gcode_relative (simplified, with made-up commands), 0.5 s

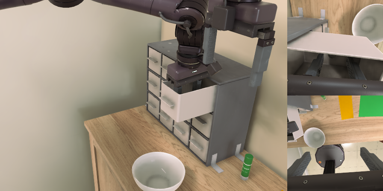R 581 -144 421, 0 0 -100, 0 -100 0, 110. L 650 59 235, 9 10 -99, -100 1 -9, 50. Camera 214 -480 613, 42 77 -47, 88 -48 1

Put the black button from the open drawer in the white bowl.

T1 G91 G1 X0.2 Y0.3 Z-0.1
T2 G91 G1 X0.4 Y2.5 Z-14.7 A-4.9 B4.5 C0.2 S49.8
